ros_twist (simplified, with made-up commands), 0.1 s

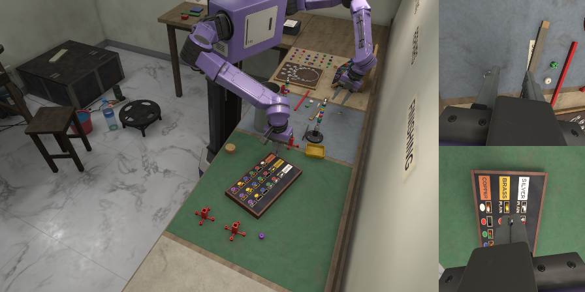R 572 -310 129, 8 12 -99, 93 35 12, 5. L 502 193 103, -16 -22 -96, -94 -28 22, 38. Base. Camera 1039 -968 930, -56 44 -70, 63 78 -1

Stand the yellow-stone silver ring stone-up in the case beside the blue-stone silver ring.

right_twist: {linear: {x: 0.099, y: -0.193, z: -0.067}, angular: {x: -0.18, y: 0.19, z: -0.39}}
right_gripper: {position: 0.000}
left_twist: {linear: {x: 0.032, y: 0.107, z: -0.050}, angular: {x: 0.27, y: -0.44, z: -1.39}}
left_gripper: {position: 0.038}
cmd_vel: {linear: {x: 0.000, y: 0.000}, angular: {z: 0.00}}
